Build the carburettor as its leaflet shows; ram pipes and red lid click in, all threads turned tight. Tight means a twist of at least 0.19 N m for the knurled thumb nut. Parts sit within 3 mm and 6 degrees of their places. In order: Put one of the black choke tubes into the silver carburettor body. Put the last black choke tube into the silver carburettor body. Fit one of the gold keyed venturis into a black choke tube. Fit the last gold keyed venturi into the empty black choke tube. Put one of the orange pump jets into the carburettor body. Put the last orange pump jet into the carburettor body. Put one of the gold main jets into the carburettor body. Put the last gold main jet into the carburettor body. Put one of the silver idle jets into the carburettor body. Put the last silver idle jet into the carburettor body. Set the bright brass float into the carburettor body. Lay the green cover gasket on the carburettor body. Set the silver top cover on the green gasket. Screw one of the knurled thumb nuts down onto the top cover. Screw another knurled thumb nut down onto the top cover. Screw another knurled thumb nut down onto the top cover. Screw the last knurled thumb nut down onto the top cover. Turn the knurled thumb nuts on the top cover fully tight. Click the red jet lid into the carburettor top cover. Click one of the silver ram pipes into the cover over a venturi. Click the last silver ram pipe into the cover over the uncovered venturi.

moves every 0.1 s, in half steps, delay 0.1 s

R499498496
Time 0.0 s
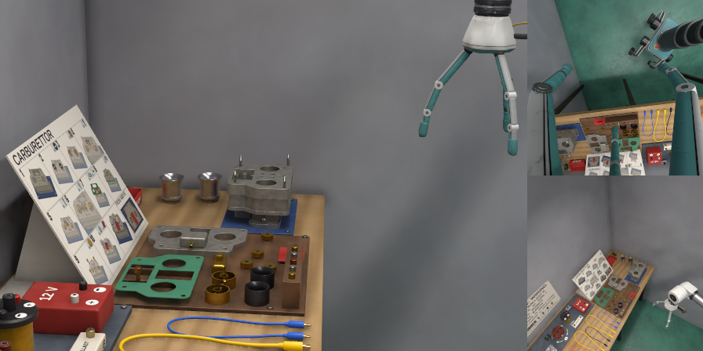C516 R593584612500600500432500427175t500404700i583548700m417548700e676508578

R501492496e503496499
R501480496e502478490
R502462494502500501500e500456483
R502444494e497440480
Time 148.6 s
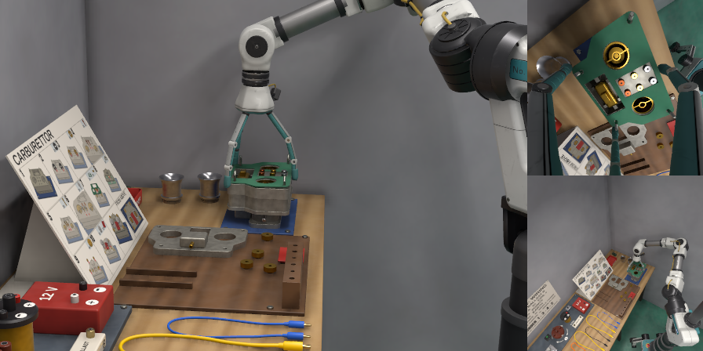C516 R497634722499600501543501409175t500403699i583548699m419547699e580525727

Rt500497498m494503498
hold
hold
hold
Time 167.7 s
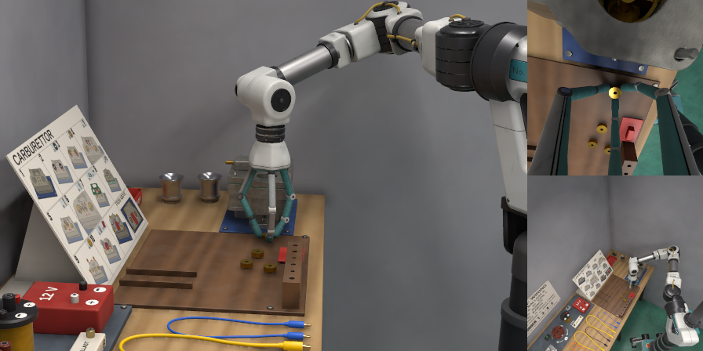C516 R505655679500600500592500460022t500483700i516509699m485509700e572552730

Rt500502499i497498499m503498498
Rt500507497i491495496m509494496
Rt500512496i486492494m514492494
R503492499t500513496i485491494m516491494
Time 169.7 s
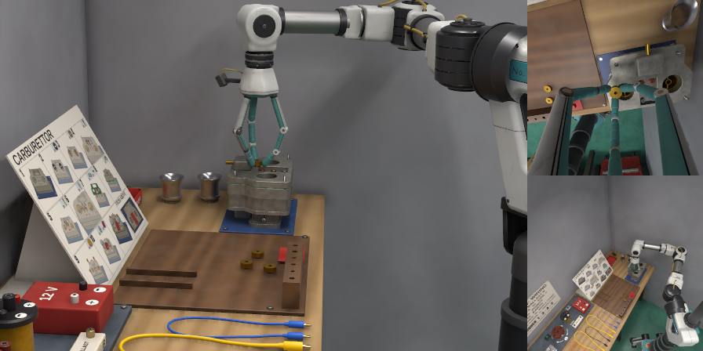C516 R499621706500600500560500580018t500485699i514509699m487508699e585551732

R486486563502402501500e500498500
R486488563502402501500e492500499
R486490563502402501500e494504500
R484490562502402501500e485500499
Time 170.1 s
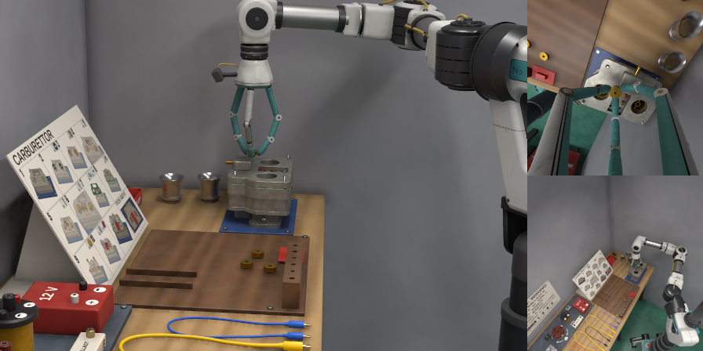C516 R496619717500600500505500600018t500485699i515508699m487508699e584550732

R486492563502404501500e485500499
R486492563500404500500e484498498
R486490563500404500500e484502498
R484490560502406501500e477502498
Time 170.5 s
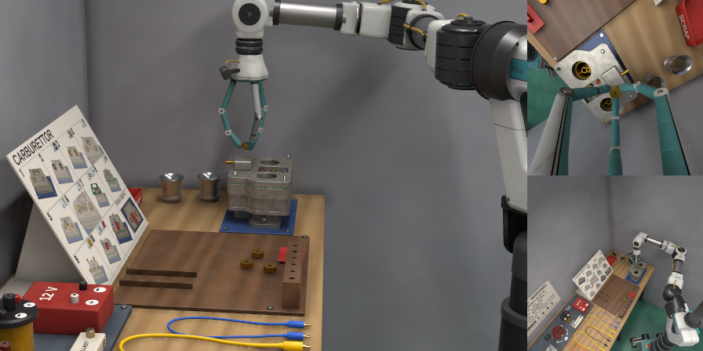C516 R493618729500600500449500586018t500485699i515508699m487508699e583550731

R486492557502412501500e475500497
R491500543502430501500e477500498
R493508530502452501500
R497508514502474501500
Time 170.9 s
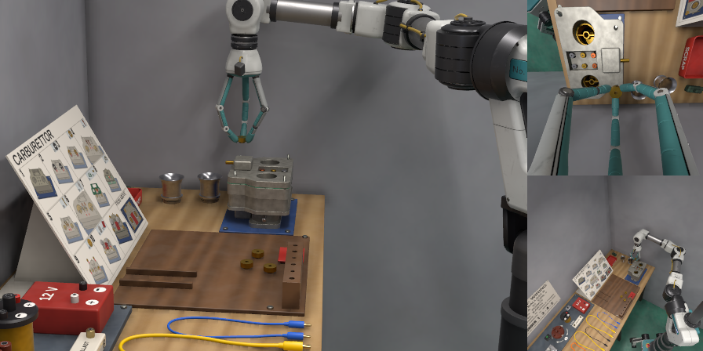C516 R491617739500600500414500551018t500485699i515508699m487508699e581550731

hold
R503500499500496500500i484492494m515492494
hold
hold
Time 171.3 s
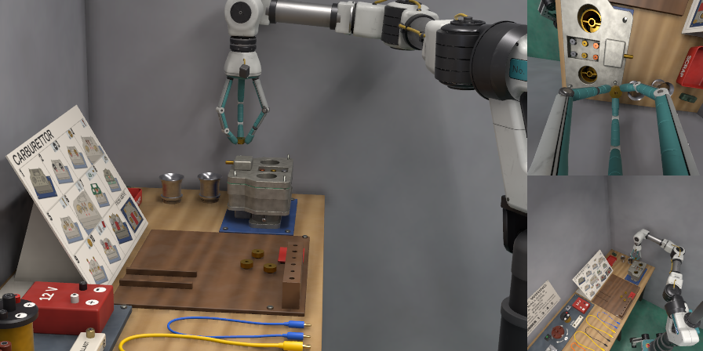C516 R490619740500600500410500544018t500485699i514508699m487508699e580550731

hold
R501496496
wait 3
R501506496
R502518494
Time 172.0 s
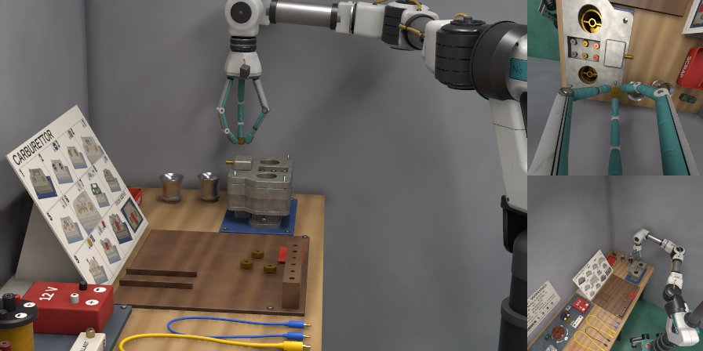C516 R490619740500600500410500544018t500485699i514509699m487508699e580550731

R503526492498500499500
R501530492
R500524494
R501520496
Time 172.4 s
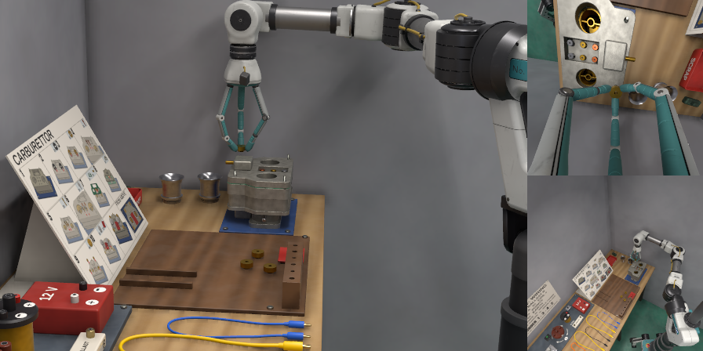C516 R490624739500600499410501544018t500485699i514509699m487508699e580551731

R501516498
R503514499t500510497i484491494m516493494
hold
hold
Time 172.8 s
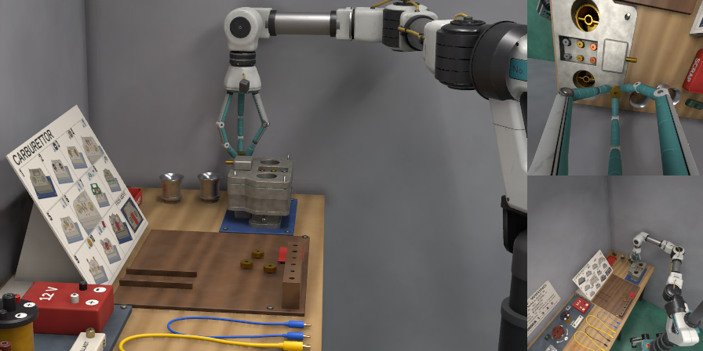C516 R490627739500600499410501544018t500485699i514508699m487508699e580551731

hold
R501498496500550500500e492508499
R501498496500598500500
R499498496500636500500e492508499
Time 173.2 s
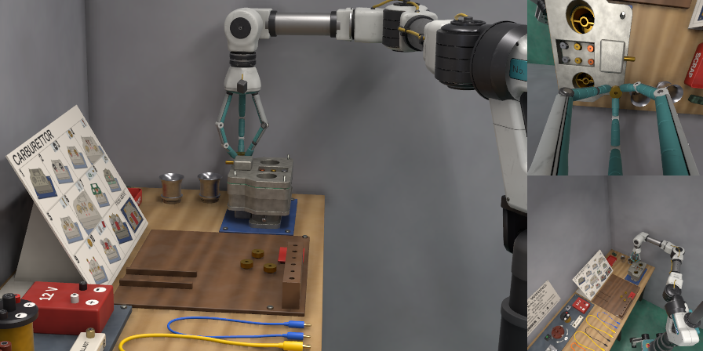C516 R490627739500600499424501565018t500485699i515508699m488509699e580551731

R499498496501644498500t500508497i486493495m513493495
R499498496501646498500t500507498i488496496m510493496
R499500496500646500500i487498496e485502499
R499498496500646500500i486498496m509491496
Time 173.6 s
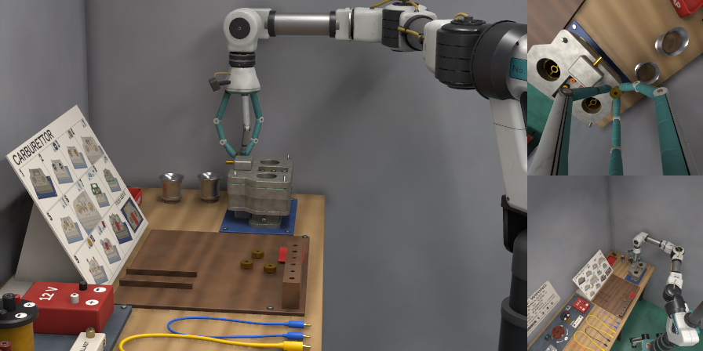C516 R490627739501600500501500600019t500485699i515507699m488511699e580551731

R499498497500646500500e490504498
R499498497500646500500i485496495m512489495
R499498497500646500500t501506498i487498496m510490496e485504499
R499498497500646500500t501507498i486497495m512489495
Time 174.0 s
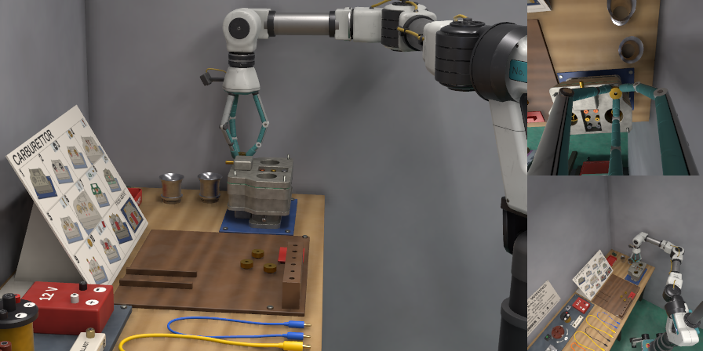C516 R490627739500600500578500563019t500485699i514508699m487510699e580551731

R499498497500646500500t501508497i484496494m514488494e485506499
R499498497500646500500t501510497i482494494m516487493
R499498497500648500500m515487493e485504499
R499498497500648500500i482495494m515487494
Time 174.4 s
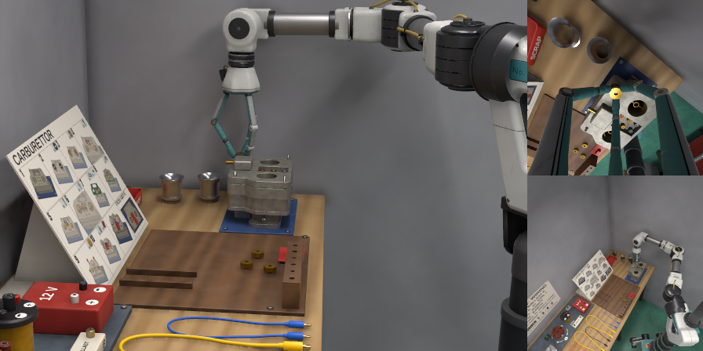C516 R490627739500600499598500479018t500486698i514508699m487510699e580551731

R499498497500646500500e485504499
R501498498500646500500
R500498500500646500500e492504499
R500498500500646500500
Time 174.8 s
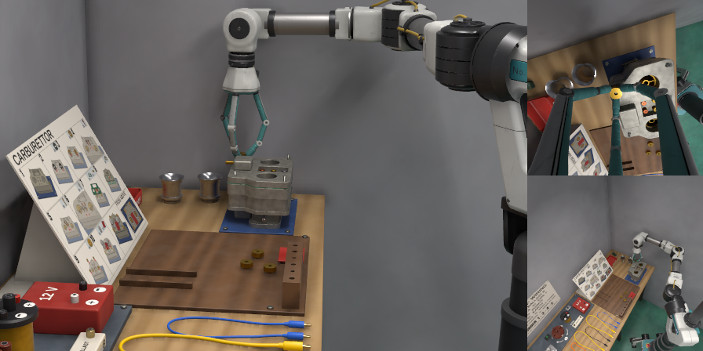C516 R490627739500600500545500411018t500486698i514508699m487510699e580550731

R501498498500646500500e487504500
R501498498500646500500
R501498498500646500500e487502500
R501498498500646500500t501509497i482496494m514486493
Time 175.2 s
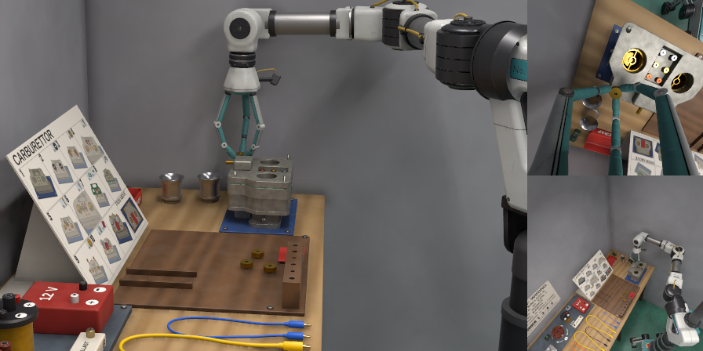C516 R490627739500600500460500409018t500485699i514508699m487510699e580550731

R501498498500646500500e492502499
R501498498500648500500
R501498498500640500500t500507498i486497496m511491496e492504499
R500498500500598500500t500503499i495499499m504497499
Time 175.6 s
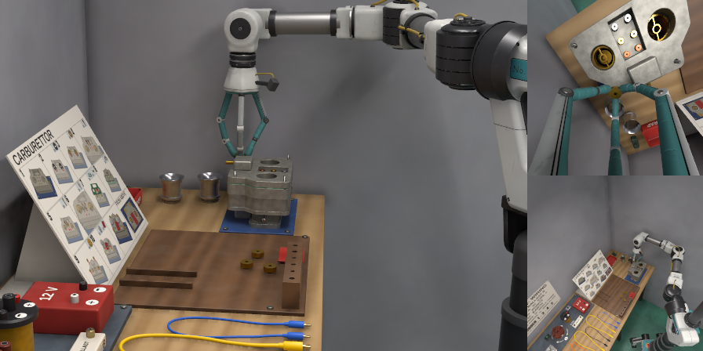C516 R490627739500600499404500473019t500485699i514508699m486508699e580550731

R502496501500542500500t500499500i501500500m500501500
R502494501500466500500i501501500m499501500
R500492500500406500500t500499500i501502500m498501500e490502498
R501492498500370500500t500498500i501502500m498501500e490504498
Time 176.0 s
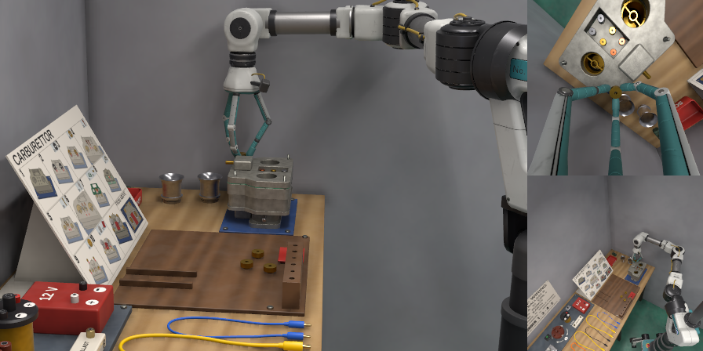C516 R490627739500600499405500470023t500483699i516509699m485510700e580549731

R501494496500356500500t500497500i502501500m497501500e492510499
R503496497500354500500t500498500m498501500
R501498496500354500500
R501498496499354502500t500499500m499500500e492504499
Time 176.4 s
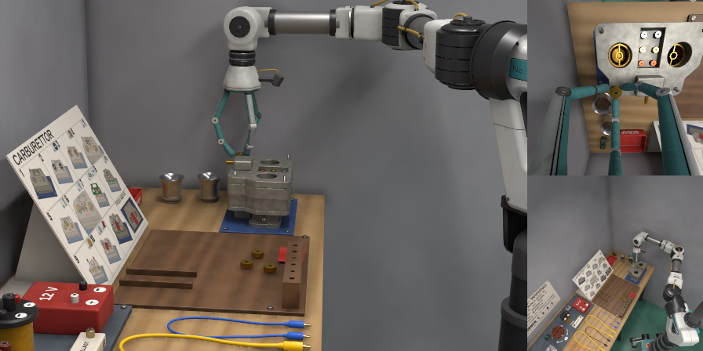C516 R490627739501600499462500408028t500480699i518510699m483511700e580550731

R501498496499354502500t500498500m499500500
R503498499501354503500e494510500
R501496498502354501500m499500500
R501496496502352501500e492504499
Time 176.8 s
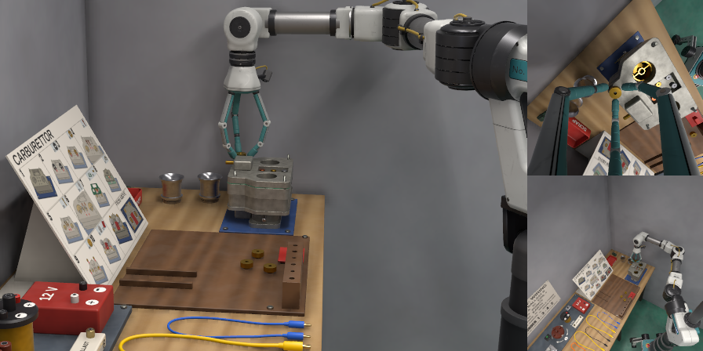C516 R490627739500600500547500412030t500478699i518510699m482511700e580550731

R501496496500352500500t500500501
R501498496500354500500e492508499
R501498498500354500500i501500500
R501498498499354502500e492506499
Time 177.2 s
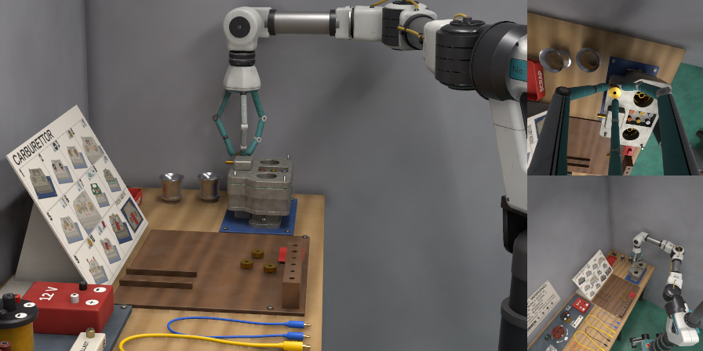C516 R490627739500600500598499482030t500478700i518510699m481511700e580551731

R501498498499354502500
R501496498499354502500e492504499
R501496496502354501500e492504499
R501496496502354501500
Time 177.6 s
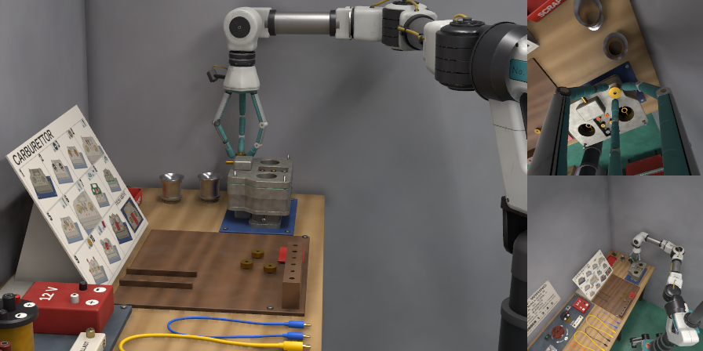C516 R490626739500600500576500565031t500478700i519510699m481511700e580551731

R501498496500354500500e492508499
R503496499500352500500
R501498498500352500500e490506498
R501498498500354500500
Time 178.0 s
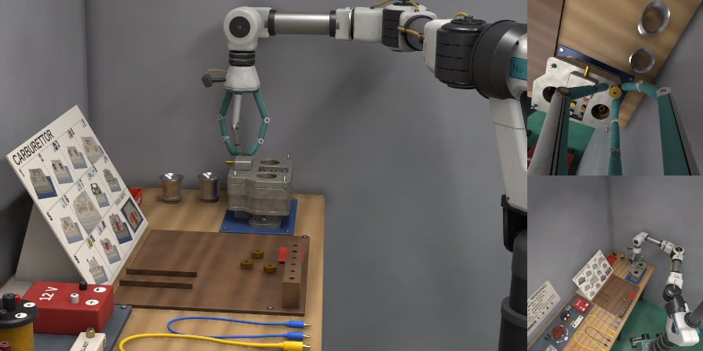C516 R490627739500600500497500600031t500478700i519510699m481511700e580551731

R501498496500354500500t500504500i498499500m503498500e490504498
R501498498500354500500t500506500i496498500m505497500
R503502499500362500500t500506500i496498500e492508499
R501502498500402500500t500506500i496498500m505497500
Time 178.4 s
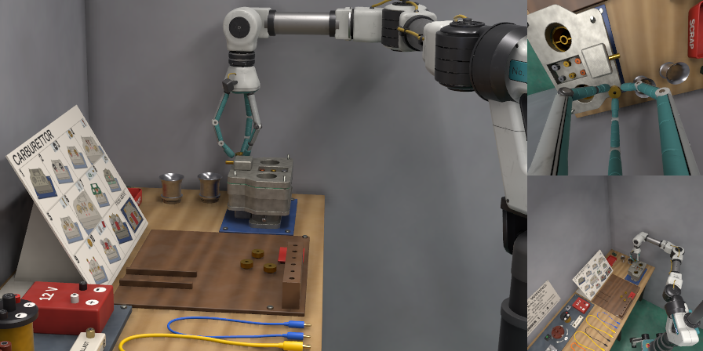C516 R490627739500600500422500562022t500482700i516509699m485509700e580551731

R501500498t500501499i496498500m501499500
Ri496498500
Rt500507498i496497499m507497498
Rt500513497i491495497m512494496
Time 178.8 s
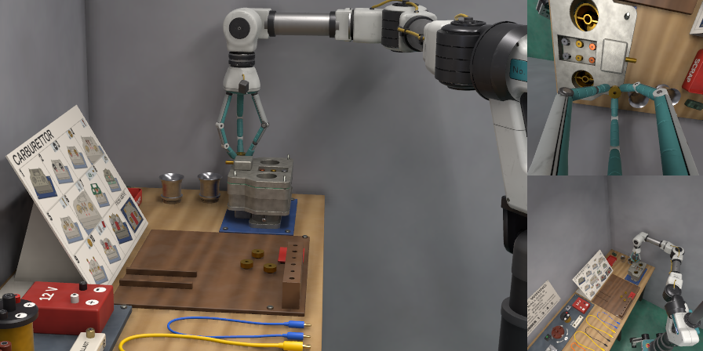C516 R490627739500600500410500544021t500482700i514508700m485507700e580551731

R501498498500508500500t500513496i490494496m514494495
R501498498500548500500t500513496i488493495m514493495
R499498497500596500500t500514495i486491494m515492494e496502499
R499498496502632501500t500515495i484491493m516491493
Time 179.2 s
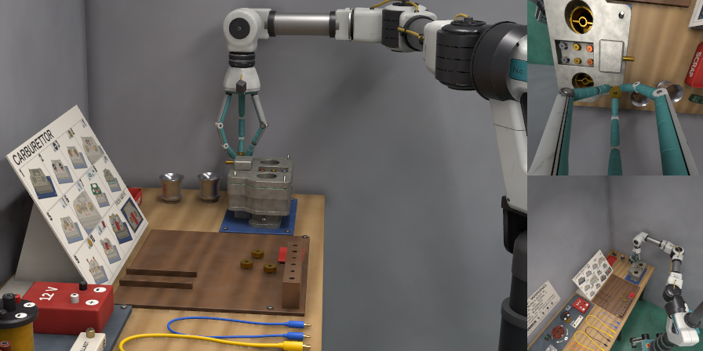C516 R490627739501600500423501564018t500484700i514508700m487507700e580551731

R499498497502644501500e492506499
R499496497500648500500
R499496497499648502500m516491494e492502499
R499498497499648502500
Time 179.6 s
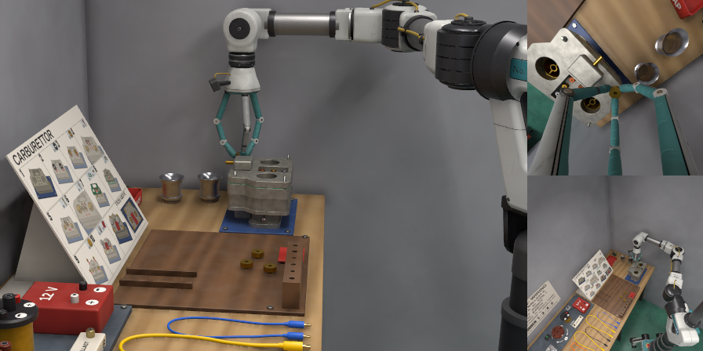C516 R490627739500600500499500600018t500485700i513508699m486507700e580551731

R499496497502648501500e492506499
R499496497500648500500
R498498499500648500500
R500498500500650500500e490498498
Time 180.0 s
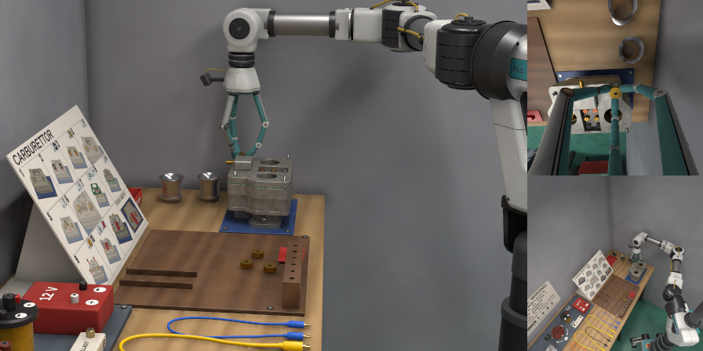C516 R490627739500600500577500564018t500485699i513509699m486508700e580551731

R500496500500650500500
R501496498500648500500e492506499
R501496498500648500500
R501498498502648501500t500512496i485489494m517490493e492504499
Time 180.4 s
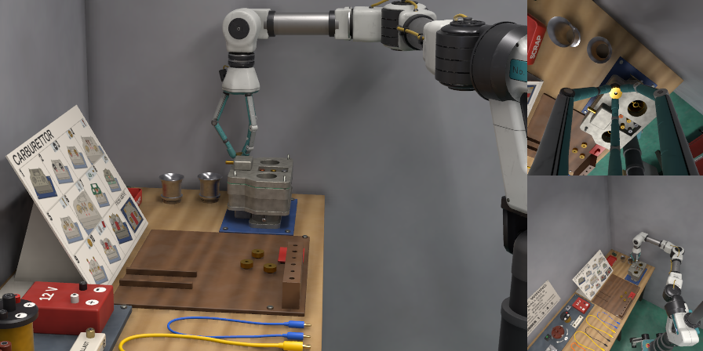C516 R490627739500600500598500480018t500486699i514509699m487508700e580551731

R503498499500648500500t500510497i487490495m515491494
R503496499500646500500t500512497i485489494m516490494e492502499
R503496499500646500500t500511497i486491495m513491495
R503496499500646500500t500510497i486493495m511491495e492502499
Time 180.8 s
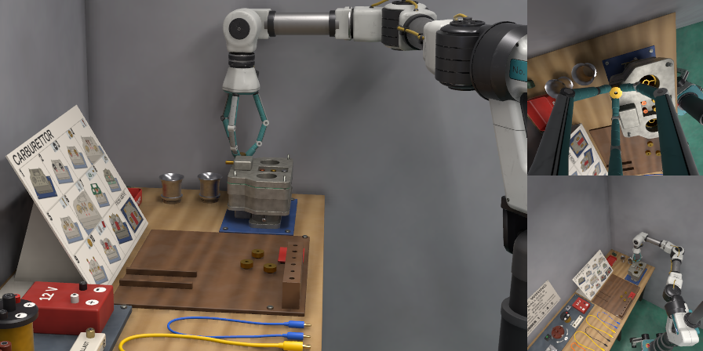C516 R490627739500600500546500411018t500485700i515508699m487509699e580550731

R503498499500646500500i487493495
R501498496500646500500i486492495e492506499
R501498496500646500500t500509497i487493495m511492496
R501498496500648500500e492504499
